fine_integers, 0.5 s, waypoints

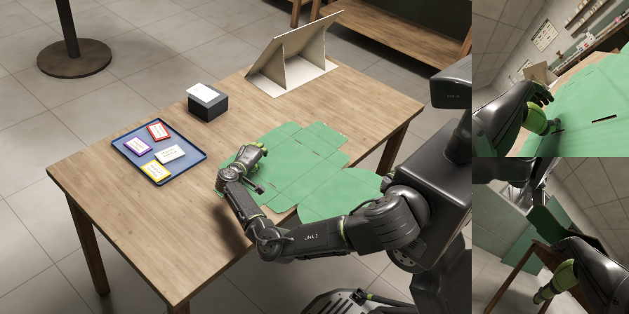R 246 -166 736, 15 81 -56, 10 55 83, 96, tips 15 -12 123, 21 106 124, 4 106 125, -13 107 122, -28 104 102. L 575 24 834, 19 -64 -75, -19 72 -66, 38, tips 15 -21 124, 21 -74 125, 4 -75 125, -12 -75 122, -27 -77 110. Base. Camera -135 913 1921, 49 -53 -69, -70 -71 5
24558,-16629,73611,2499,26927,14231,9600,1496,-1207,12305,2109,10569,12422,392,10604,12542,-1254,10672,12161,-2815,10439,10221,57527,2448,83353,-3739,28139,-10682,3803,1521,-2131,12449,2098,-7402,12523,405,-7466,12520,-1241,-7484,12172,-2746,-7715,10958,0,0,0

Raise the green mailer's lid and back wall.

26316,-17556,82616,2648,27899,12331,9600,1492,-1200,12307,2113,10562,12425,393,10631,12533,-1256,10666,12164,-2816,10434,10224,57426,2342,83083,-3742,28149,-10681,4539,1578,-1378,12468,2095,-7400,12495,405,-7435,12542,-1245,-7525,12173,-2744,-7699,10959,14,-1,0
